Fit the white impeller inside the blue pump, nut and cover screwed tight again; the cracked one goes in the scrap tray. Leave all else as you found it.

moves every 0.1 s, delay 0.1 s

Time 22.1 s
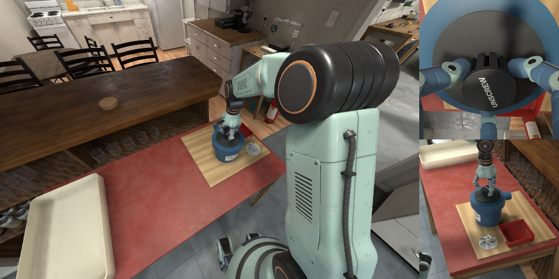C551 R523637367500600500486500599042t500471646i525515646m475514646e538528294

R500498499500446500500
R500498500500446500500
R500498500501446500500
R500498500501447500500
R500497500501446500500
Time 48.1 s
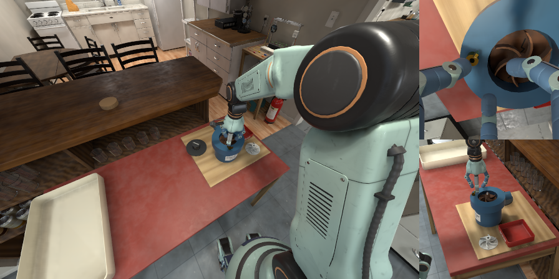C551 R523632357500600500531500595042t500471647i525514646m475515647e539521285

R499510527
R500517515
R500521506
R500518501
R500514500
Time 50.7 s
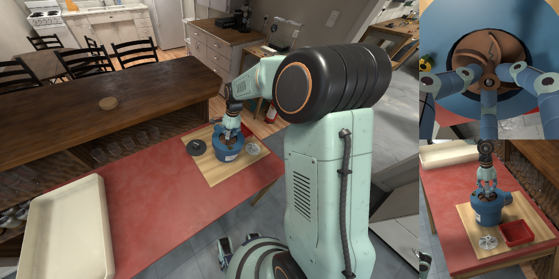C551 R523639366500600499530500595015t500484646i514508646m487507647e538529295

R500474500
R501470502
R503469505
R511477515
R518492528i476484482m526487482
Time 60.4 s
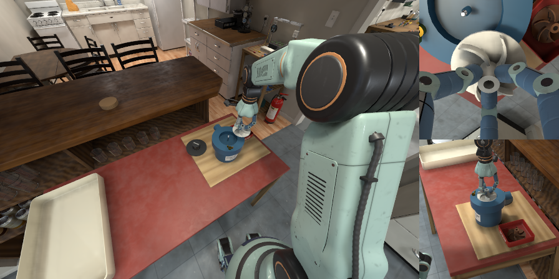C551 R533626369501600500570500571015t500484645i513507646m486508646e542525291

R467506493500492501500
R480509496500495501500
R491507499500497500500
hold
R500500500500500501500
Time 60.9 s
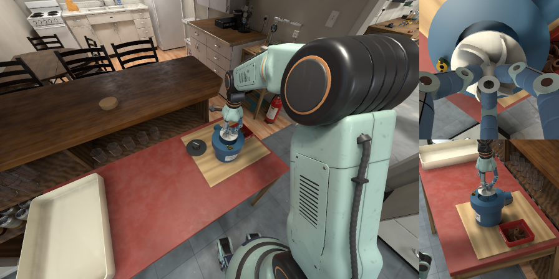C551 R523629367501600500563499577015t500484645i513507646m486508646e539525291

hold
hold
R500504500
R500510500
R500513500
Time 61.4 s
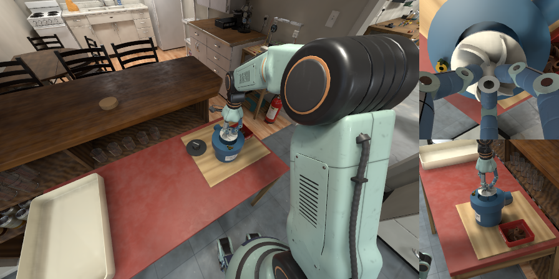C551 R523630367500600500563500577015t500484645i513507646m486508646e539525292

R500513500
R500513500
R500513500
R500512500
R500513500
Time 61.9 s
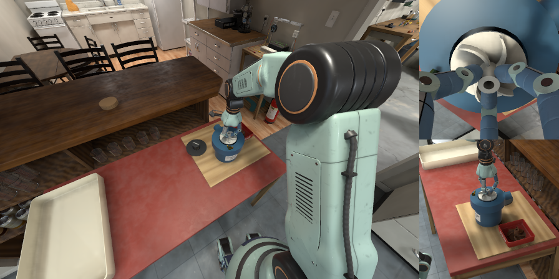C551 R523637367500600500563500577015t500484645i513507646m486508646e538528294

R500515500
R500516500
R500516500i482492489
R500518501
R500514500
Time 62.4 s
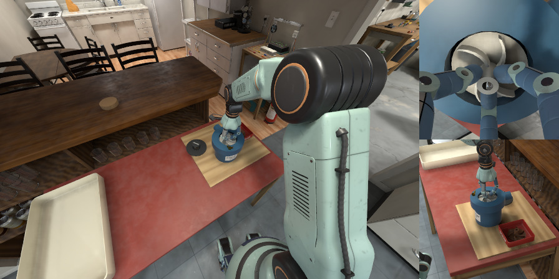C551 R523642367500600500563500577015t500484646i512506645m486508645e538529297

hold
Ri480489488
hold
Rt500511495i484492492m515491492
R500504500t500504499i494497498m505497498
R500501500t500499500i501501500m499501500
R500500500t500497500i502502500m498501500
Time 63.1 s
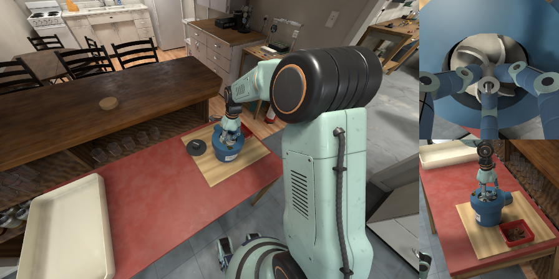C551 R523643367500600500563500577016t500483646i514507646m486509646e538530297

R500499500t500495500i504503500m496502500
R500496499t500491500i509506500m492504500
R500491499m492504501
R500482500t500495501i506503501m495503501
R500475499500498500500
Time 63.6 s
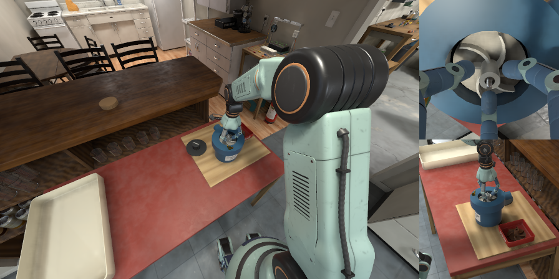C551 R523639367500600500563500577037t500474646i523513646m477513646e538528295

R501478490500494499500
R501484479500488499500
R501492468500483500500
R502498463500481500500
R502504470499484500500
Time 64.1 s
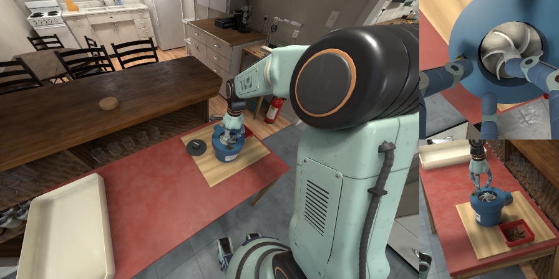C551 R523632357500600501547499588038t500473647i524513647m477514647e539522287

R501508482499489500500
R500507492i500501500
R500503498500498500500
R500500500
hold
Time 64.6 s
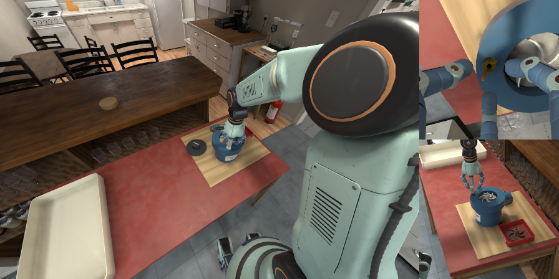C551 R524634350500600500534500594038t500473647i524514647m477514647e540519281

hold
R501505501500501500500
R501510501500502500500
R500513501
R500513501
R500511500
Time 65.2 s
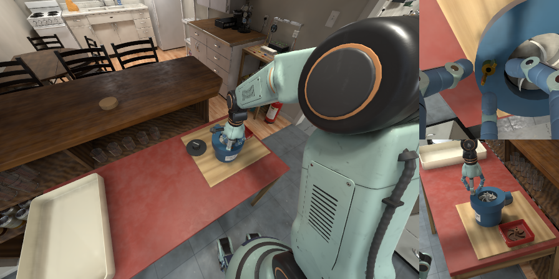C551 R524638350500600500535500594038t500473647i524514647m477514647e539521284

R500508500
R500505500
hold
hold
hold
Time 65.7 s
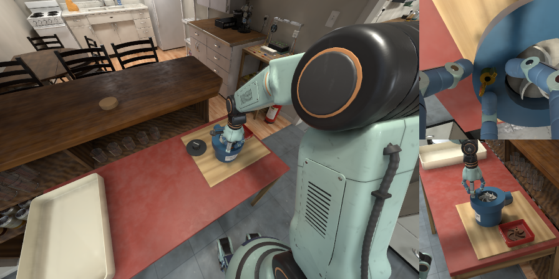C551 R524641350500600500535500594038t500473647i524514647m477514647e539521286

Rt500512500i489494500m510494500
Rt500513500
R500500499t500513500i489493500m511494500
Rt500504498i495497498m504497498
Rt500506497i493495496m507495496
hold
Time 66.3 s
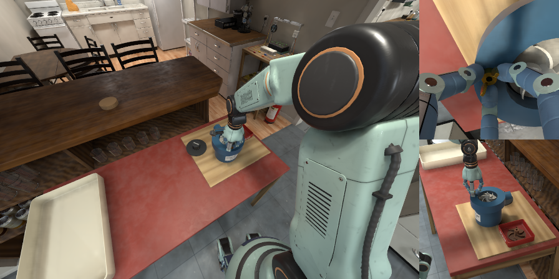C551 R524641350500600500535500594015t500485647i513508647m487508647e539521285

Rt500507497m505496498
hold
Rm503497499
Rt500506498
hold
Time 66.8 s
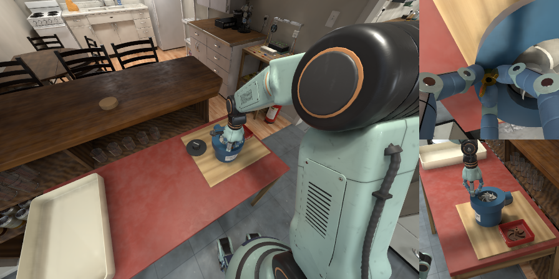C551 R524641350500600500535500594013t500486646i512508646m488507646e539521285

hold
Rm504496497
hold
Rt500506497i496495498
hold
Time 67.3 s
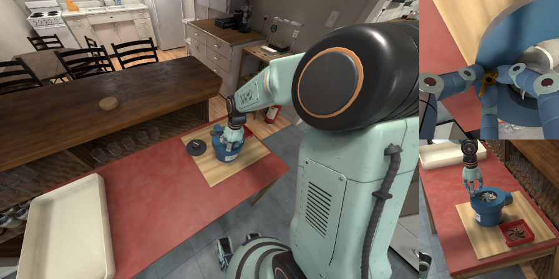C551 R524641350500600500535500594013t500486647i512508646m489507646e539521285

R500498500
R500494500i496494497m503496498
R500488501
R500483503
R499482509
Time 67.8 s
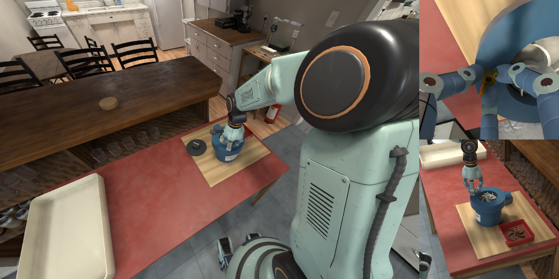C551 R524638350500600500535500594012t500485647i512507646m489507645e540520283

R499486518
R499492527m502496499
R499497532
R498501529
R499504521
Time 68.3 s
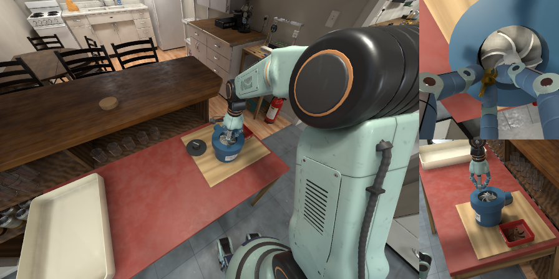C551 R523632361500600500535500594013t500485647i512507646m488507646e539523288

R499504512
hold
hold
Rt500507497i497495498
hold
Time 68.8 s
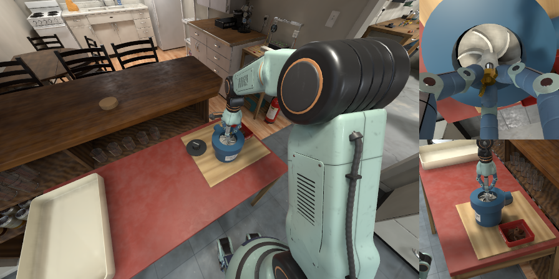C551 R523634367500600500535500594013t500485647i512507646m488507646e538527293

R501501501
R501502501
R501503501
R500505501
R500506500
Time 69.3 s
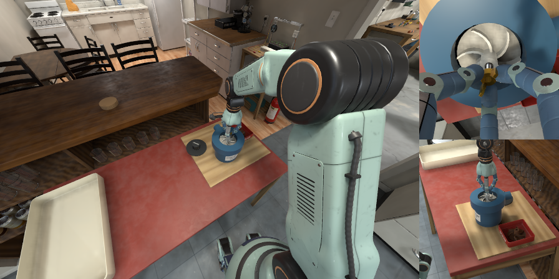C551 R523635367500600500535500594013t500485647i512507646m488507646e538527294

R500505500
R500505500m501495499
R500505500
R500504500500512500500
R500502500500534500500
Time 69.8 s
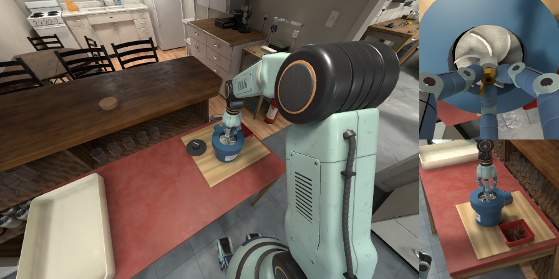C551 R523637367500600500535500594013t500485647i512507646m488507646e538528295

R501501500499549500500
R501501500499554500500
R500501500500555500500
R500501499500555500500
R500501499500542500500
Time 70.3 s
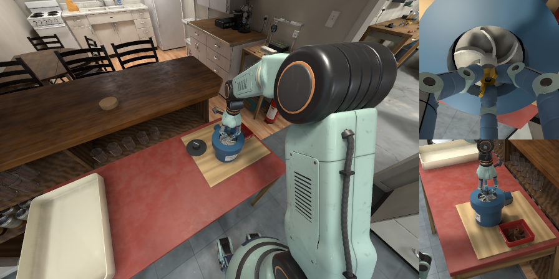C551 R523638367500600500596500527013t500485647i512507646m488506646e538528295

R500501500500520500500
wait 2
Rt500506498i498497499m501497499
Rt500502499i499499499m500499499
Rt500499500i501501500m499501500
Rt500497500i503501500m497501500
Rt500495500i505502500m495502500
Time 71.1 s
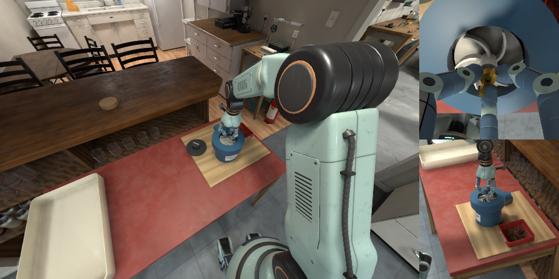C551 R523638367500600500600500499015t500484647i513508646m487507646e538528295

Rt500485499i515508500m485508500
Rt500488499i512507500m488507500
Rt500492500
hold
hold
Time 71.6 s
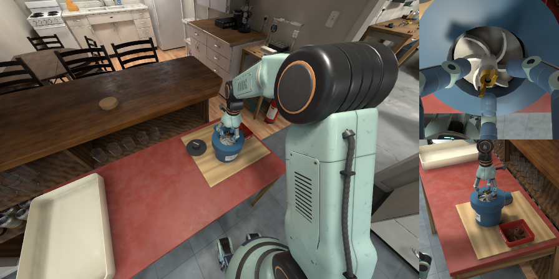C551 R523638367500600500600500499043t500470646i525514646m475514646e538528295

R502499501i500500501
R508497507500498500500m500500501
R515495513500496500500
R518496513500495500500
R517498509500495500500
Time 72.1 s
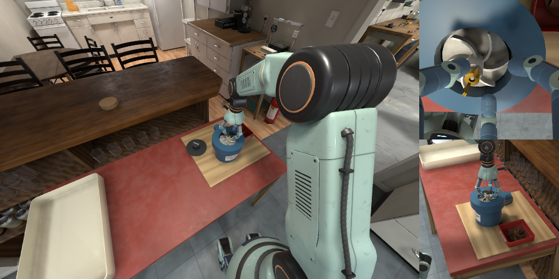C551 R528637370500600500600500503045t500470647i526515647m474515647e540529296

R515500501500495500500
R514500495500495500500
R511500490500495500500t500502499
R506500486500495500500
R499500485500495499500t500502499
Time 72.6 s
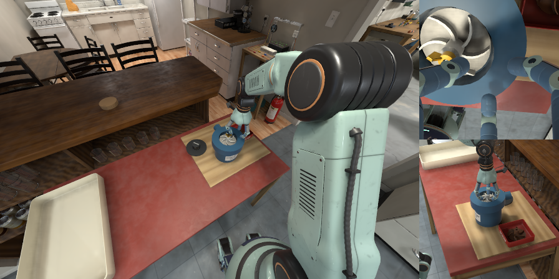C551 R535636369500600500599500512045t500469647i526515647m474515647e543528295

R492500486500495499500
R486501491500495500500
R483500497500495500500
R484500505500495500500
R486500510500495500500t500498501
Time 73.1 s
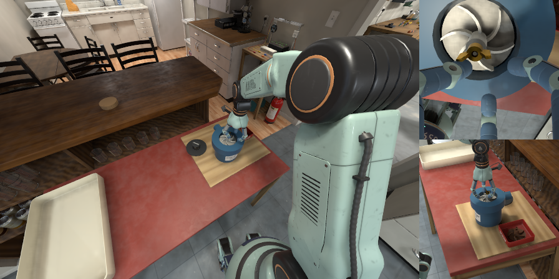C551 R528636365500600500597500522043t500472646i526515647m474515647e540526293

R491500515500495500500
R497500518500495500500t500498501
R504500517500496501500
R510501514500496501500
R514500509500495500500
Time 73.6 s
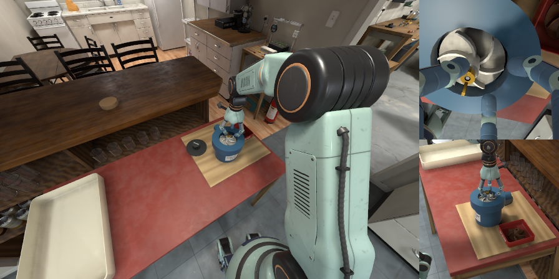C551 R527636372500600500595500530045t500469647i526515647m474515647e540530297

R516501503500495500500
R515500496501495500500
R512500490501495500500t500502500
R505500486500495499500t500502500
R499500484500495499500t500502499
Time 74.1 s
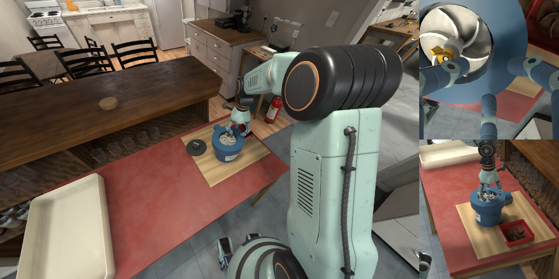C551 R534637371500600500592500539045t500470647i526515647m474515647e542529297

R492500486500495500500
R487500490500495500500
R484500497500495500500
R483501503500495500500t500497501
R485501509499495500500
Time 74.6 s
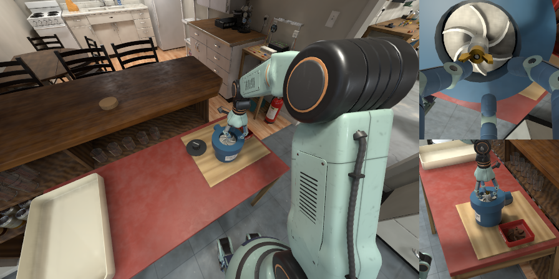C551 R528637367500600500588500548043t500472646i526515647m474515647e540527294

R490500514499495500500
R496500517500495500500
R502500517501495500500t500499500
R509500514501495500500
R513500510500496500500
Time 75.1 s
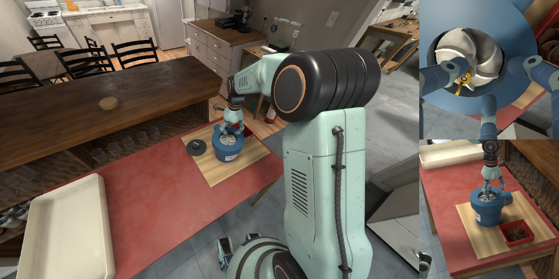C551 R526637374501600500583500556046t500468647i526515647m474515647e539531298

R515500503500496500500t500502500
R515500497500495500500
R512500490500495500500t500503499
R507500486500495500500t500503499
R500500485500495500500
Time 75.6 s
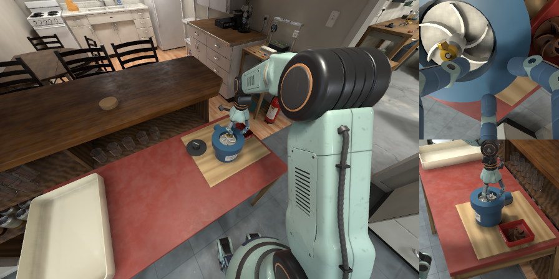C551 R533637373500600500578500563044t500470646i526515647m474515647e542531298

R494501486500495500500
R487501490500495500500
R484500494500495500500t500498501
R483500502500495500500t500497501
R484500508500495500500
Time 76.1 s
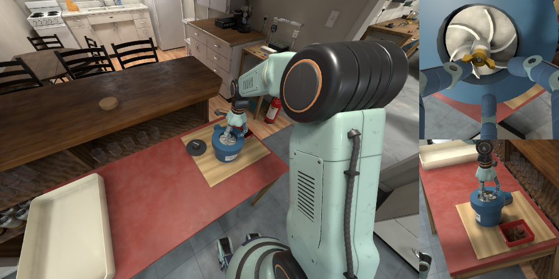C551 R528637368500600500572500570043t500472646i526515647m474515647e540528295

R489500513500495500500
R494500517500495500500t500498500
R501500517500495500500
R507501515500495500500
R513500510500495500500t500502500
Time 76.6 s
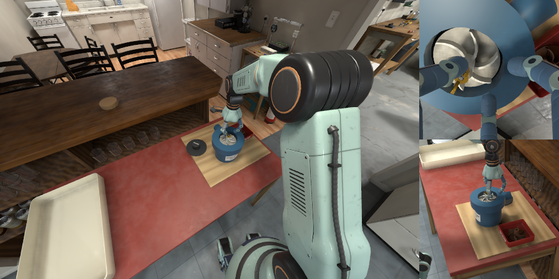C551 R525637375500600500565500576046t500467647i526515647m474515647e538532299

R515500504500495500500
R515500497501495500500t500504499
R513500491501495500500
R507500486500495500500
R501500485500495500500
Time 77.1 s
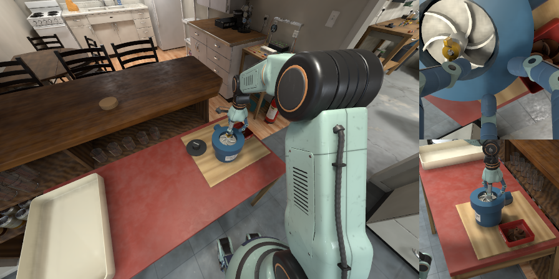C551 R532637375500600500557500582043t500471646i526515647m474515647e541532299

R494500485500495500500
R488501488500495500500
R484501494500495500500t500498501
R483501498499496500500
R487501496499498500500t500498501
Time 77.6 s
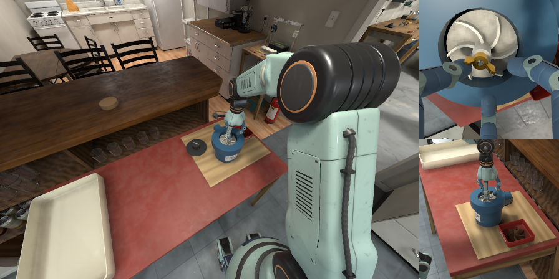C551 R526637369500600500550500587043t500471646i526515647m474515647e540528296

R491501493500495500500t500498501
R496501494501477500500t500499500
R499502497500457500500
R500501500500446500500
R500501501500445500500
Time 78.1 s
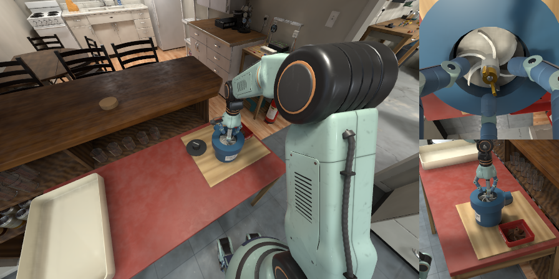C551 R523638367500600500496500600045t500470647i526515647m474515647e538528295

R500501500500448500500
R500501500500454500500
R500501500501472500500
R500501500500490500500
R500500500
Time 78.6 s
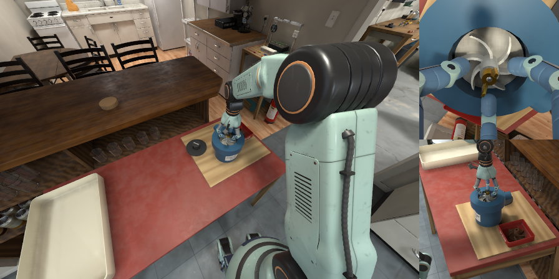C551 R523638367500600500437500578045t500469647i526515647m474515647e538528295

hold
Rt500506500i494497500m506497500
Rt500512500i489494500m511494500
Rt500512500i489494500m512494500
Rt500513500i488493500m512493500
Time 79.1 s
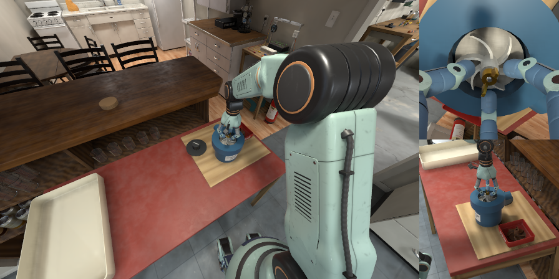C551 R523638367500600500437500578025t500480647i518510647m482510647e538528295

Rt500503499i496498498m504498498
Rt500504497i493496495m507495495
Rt500507495i489493492m511492492
Rt500510494i486492491m514491491
Rt500509496i488492493m512492493
Rt500509496
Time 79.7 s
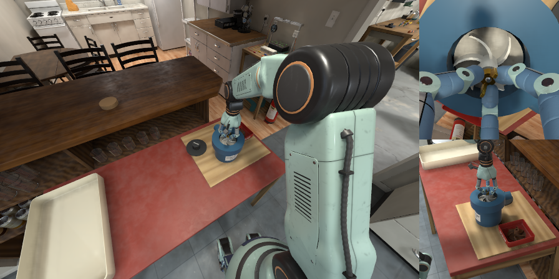C551 R523638367500600500437500578011t500486645i511507645m489508645e538528295

Rm511492493
Ri488492493
R501499499500503500500
R501499499500522500500
R501500500500541500500
R501500500500550500500
R500499499500553500500
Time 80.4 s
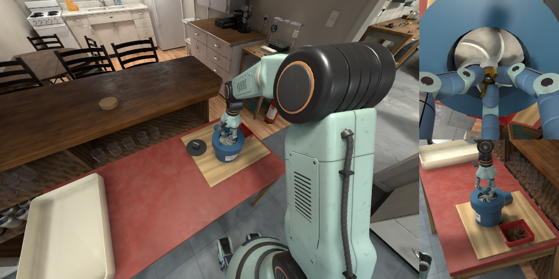C551 R523638367500600500472500596011t500486645i511507645m490508645e538528295

R500500499500553500500
R500500499500553500500
R500500499499553500500i488493493m510490493
R500500500499552500500
R500500500500548500500
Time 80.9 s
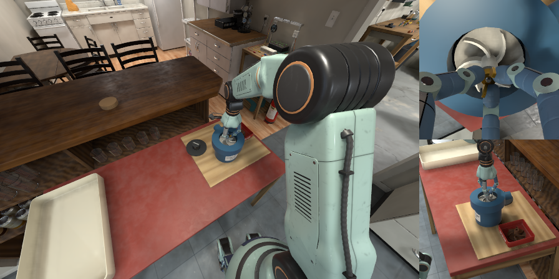C551 R523639367500600499571500570011t500486645i511506644m490508645e538528295

R500500499500542500500
R500500499500535500500t500508496i489496494m508490494
R500500499500528500500t500509495i487496493m508488493
R499500499500516500500m507487493
R499500499500506500500t500510495m507486493
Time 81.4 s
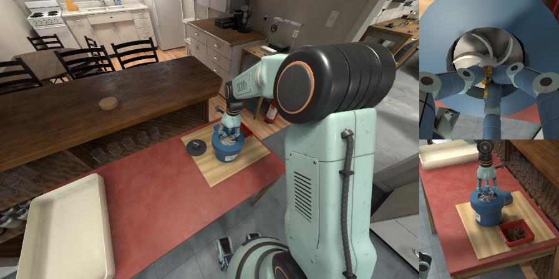C551 R523638367500600500598500520010t500486645i511505644m492510644e538528295

Ri487496493m507485494
hold
Rt500507497i491496496m507492496
Rt500502499i498498499m501496498
Rt500499500i503500501m499501499
Rt500497500i505501501m496502500
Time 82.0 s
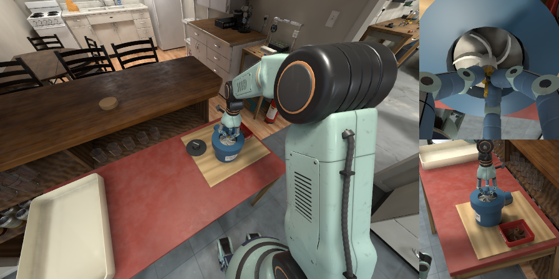C551 R523638367500600500598500519009t500486645i508506643m492510645e538528295

Rt500495500i507502501m495502500
Rt500481501i520510502m480507501
Rt500478501i528515501m471512501
R500500500t500482501i519511501m469512500
Ri509505501m486504501
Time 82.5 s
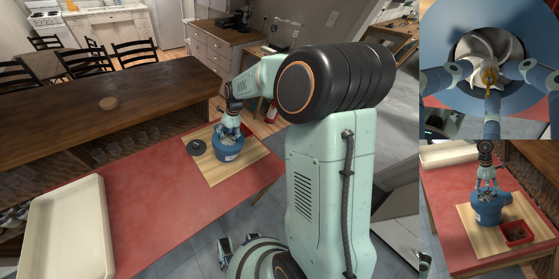C551 R523639367500600500598500519044t500469646i526515645m476517645e538528295

Rm498499501
R500499500m504497501
R500492500
R499484500500499500500
R494480501500494500500m501499500
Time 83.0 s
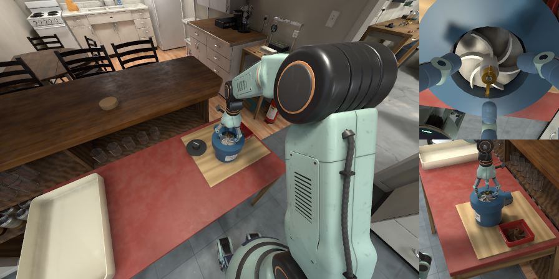C551 R523637367500600500598500519065t500460646i535520646m464521646e538528294

R488480503500487500500
R478488505500474500500
R470495507500461500500
R467500507500453500500
R467501507500450500500
